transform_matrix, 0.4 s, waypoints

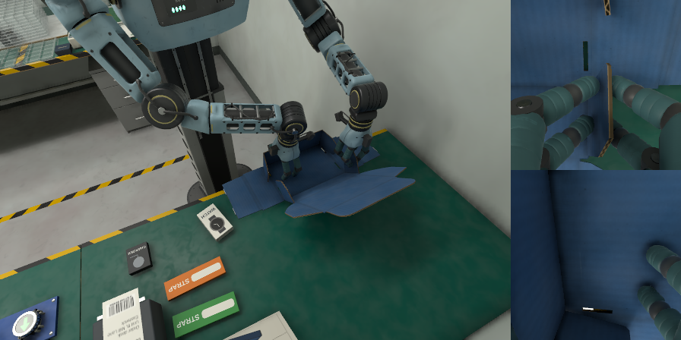R 337 95 23, -13 2 -99, 98 -15 -14, 78, tips 19 -49 131, 19 46 130, -19 43 131, -19 -48 131. L 462 257 59, 7 -1 -100, 15 99 0, 4, tips 19 15 131, 19 -5 130, -19 -8 132, -19 8 132. Base. Camera 724 -239 659, -53 31 -79, 56 83 -5
right matrix: 0.151 0.979 -0.135 0.337 0.988 -0.150 0.020 0.095 -0.001 -0.136 -0.991 0.023; gripper: 0.078; thumb: 0.019 -0.049 0.131; index: 0.019 0.046 0.130; middle: -0.019 0.043 0.131; ring: -0.019 -0.048 0.131
left matrix: -0.987 0.146 0.066 0.462 0.146 0.989 -0.007 0.257 -0.067 0.003 -0.998 0.059; gripper: 0.004; thumb: 0.019 0.015 0.131; index: 0.019 -0.005 0.130; middle: -0.019 -0.008 0.132; ring: -0.019 0.008 0.132
base: 0.000 0.000 0.000

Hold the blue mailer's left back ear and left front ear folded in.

right matrix: 0.146 0.975 -0.165 0.336 0.989 -0.144 0.024 0.094 0.000 -0.167 -0.986 0.014; gripper: 0.075; thumb: 0.019 -0.047 0.132; index: 0.019 0.043 0.132; middle: -0.019 0.043 0.132; ring: -0.019 -0.044 0.132
left matrix: -0.952 0.146 0.270 0.450 0.139 0.989 -0.042 0.259 -0.274 -0.002 -0.962 0.054; gripper: 0.012; thumb: 0.019 0.018 0.130; index: 0.019 -0.015 0.130; middle: -0.019 -0.016 0.130; ring: -0.019 0.016 0.130
